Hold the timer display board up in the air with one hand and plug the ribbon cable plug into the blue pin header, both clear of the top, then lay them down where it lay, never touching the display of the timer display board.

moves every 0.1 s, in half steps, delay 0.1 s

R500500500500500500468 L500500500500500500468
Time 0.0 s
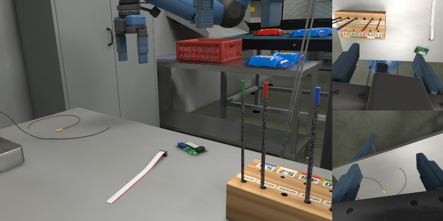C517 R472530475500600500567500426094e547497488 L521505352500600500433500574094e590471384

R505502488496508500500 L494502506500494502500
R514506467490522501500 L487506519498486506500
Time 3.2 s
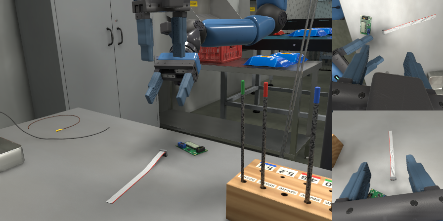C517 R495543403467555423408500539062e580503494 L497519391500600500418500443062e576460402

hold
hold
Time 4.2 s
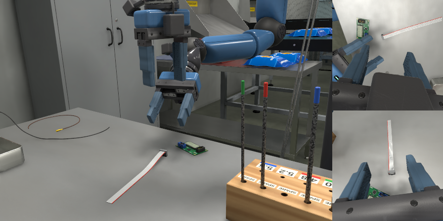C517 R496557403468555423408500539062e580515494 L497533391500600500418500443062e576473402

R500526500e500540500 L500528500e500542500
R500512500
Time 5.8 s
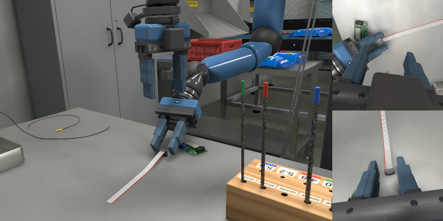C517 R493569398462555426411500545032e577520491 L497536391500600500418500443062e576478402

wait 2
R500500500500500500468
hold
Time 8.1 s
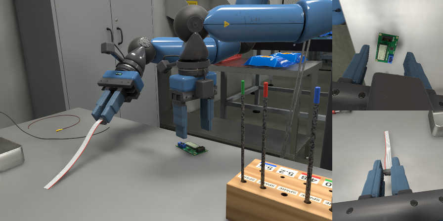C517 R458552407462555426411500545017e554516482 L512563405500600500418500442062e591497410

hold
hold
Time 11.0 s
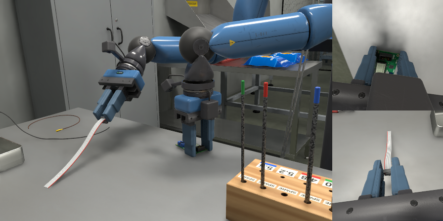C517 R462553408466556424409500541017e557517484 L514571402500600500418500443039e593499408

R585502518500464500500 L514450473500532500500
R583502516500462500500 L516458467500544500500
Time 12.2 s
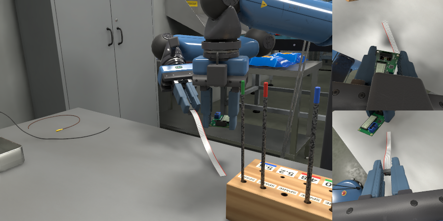C517 R514551415529556422406500465017e572520491 L523552384500600500408500539039e600503402

R603474489500462500500 L514498499500548500500
R603468481500464498500 L515504507500544500500
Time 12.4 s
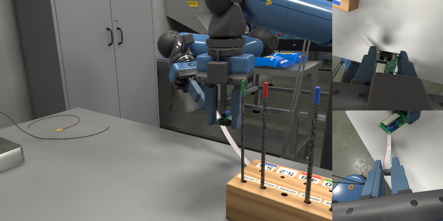C517 R528549415542556428414500449017e576520492 L525551383499600500420499559039e602505402

R586468472500472498500 L517512517500532498500
R562472466498482498500 L516514523500518500500
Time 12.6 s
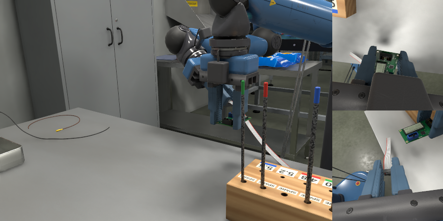C517 R537546413549556433419500441017e577520492 L526551384500600500428500569039e603505402

R524486466 L509510515500508500500
R492502468500498500500 L502504506
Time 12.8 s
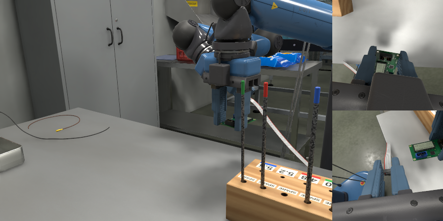C517 R544543409554555437424500434017e576520491 L528553387500600500434500575039e606507404

R482506477
R489504487
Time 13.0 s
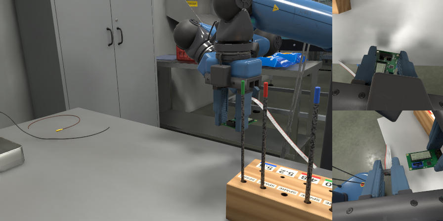C517 R543543405555555437425500434017e574520489 L528553387500600500434500575039e606507404

R496502494
hold
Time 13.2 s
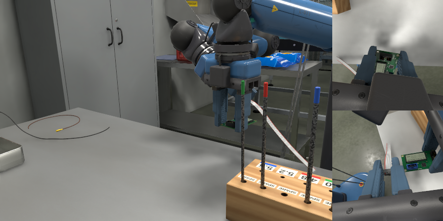C517 R542544404555555437425500434017e573520489 L528553387500600500434500575039e605507404

hold
hold
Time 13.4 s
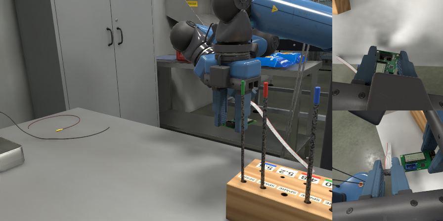C517 R542544404555555437425500434017e573520489 L528553387500600500434500575039e606507404

R493500492
R489502483498500498500
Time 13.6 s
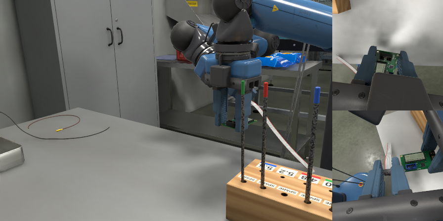C517 R542544404555556437425500434017e573520488 L528553387500600500434500575039e606507404

R484502475496500496500
R482504471
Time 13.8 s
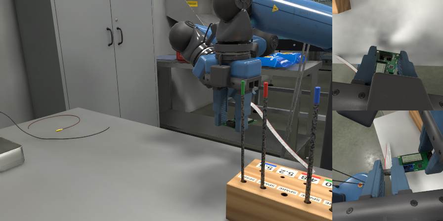C517 R540544402555554437425500434017e571520487 L528553387500600500434500575039e606507404

R482504473498502498500
R487502479
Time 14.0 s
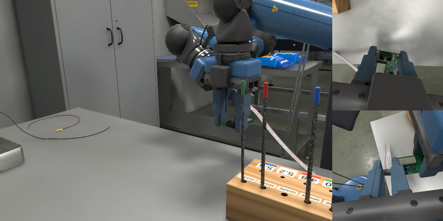C517 R538545399556553436425500434017e568519485 L528553387500600500434500575039e606507404

R491502485498500500500
R493502488
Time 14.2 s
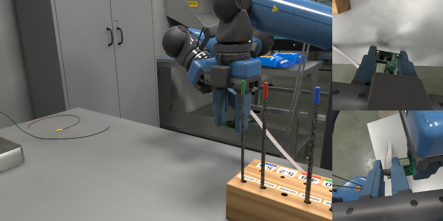C517 R537545396556552436424500435017e567519483 L528553387500600500434500575039e606507404

R496502494
R498502496
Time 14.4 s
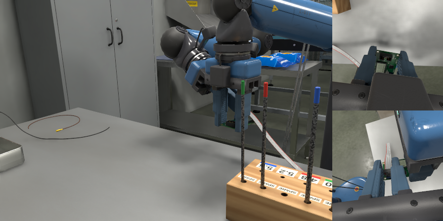C517 R536545395556552435424500435017e566519483 L528553387500600500434500575039e606507404

hold
hold
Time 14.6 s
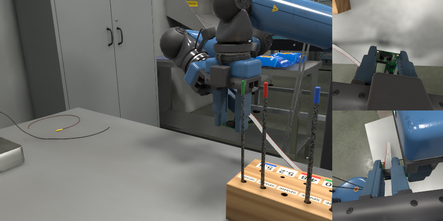C517 R536546395556552435424500435017e566519483 L528553387500600500434500575039e606507404

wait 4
R502500502
R502502502498500500500
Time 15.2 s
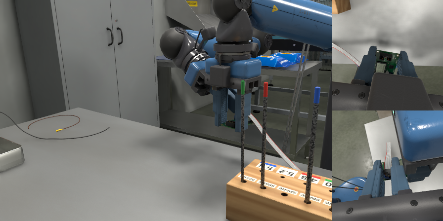C517 R536546395556552435424500435017e566519483 L528553387500600500434500575039e606507404

R500504500
R500506500
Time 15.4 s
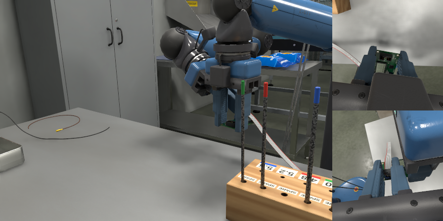C517 R536546395555552435424499435017e566519483 L528553387500600500434500575039e606507404

R500506500
R500506500
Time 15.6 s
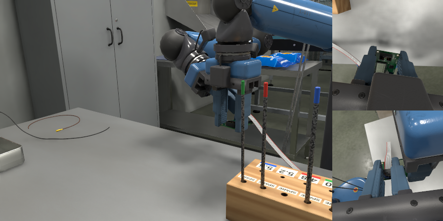C517 R536546395556552435424499435017e566519483 L528553387500600500434500575039e606507404

R500506500
hold
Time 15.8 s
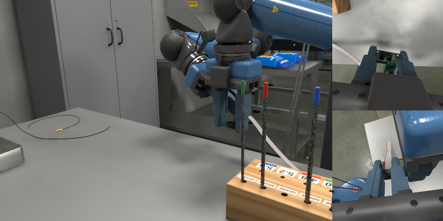C517 R536547395556551435424499435017e566519483 L528554387500600500434500575039e606507404

hold
hold
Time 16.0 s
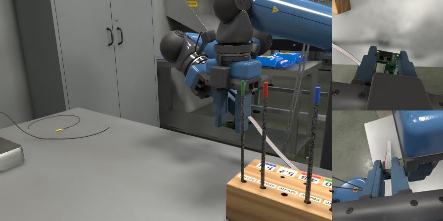C517 R536547395556551435424499435017e566519483 L528554387500600499434500575039e606507404

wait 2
R500500500
R502496500502502500510
R502496500502502500505
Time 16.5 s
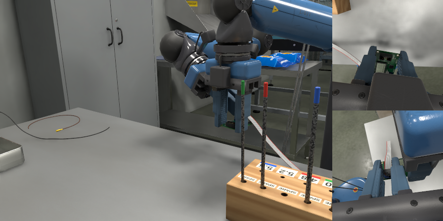C517 R536547395556552435424499435017e566519483 L528553387500600500434500575039e606507404

R502498500500500500500
hold
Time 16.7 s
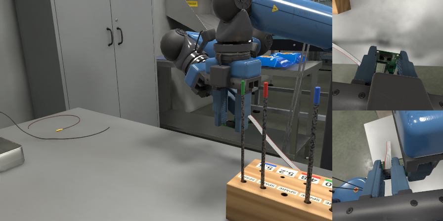C517 R536546395555552435424500435017e566519483 L528553387500600500434500575039e606507404

R500500500
hold
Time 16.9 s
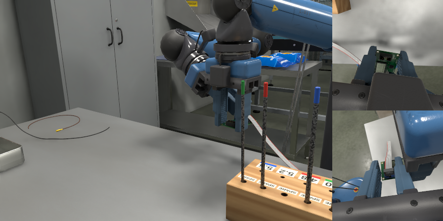C517 R536546395555552435424499435022e566519483 L528553387500600500434500575039e606507404

R500498502
R498496506
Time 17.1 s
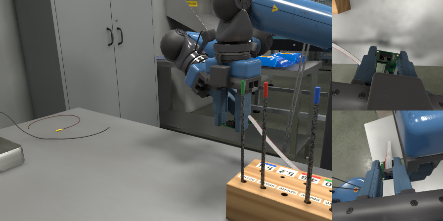C517 R536546395555552435424499435022e566519483 L528553387500600500434500575039e606507404

R495494510498500500500
R487488519494498502500
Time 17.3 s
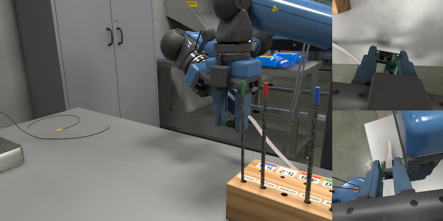C517 R536546396555552435424499435022e566519483 L528553387500600500434500575039e606507404

R484484525486496507500
R485490521475492516500
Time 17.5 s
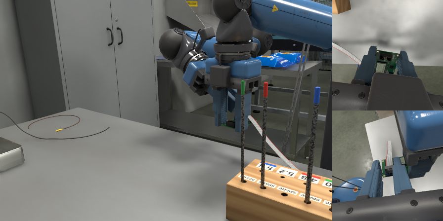C517 R534544398555550433425496434022e567519484 L528553387500600500434500575039e606507404

R491500513464488525508
R495504508460486529500
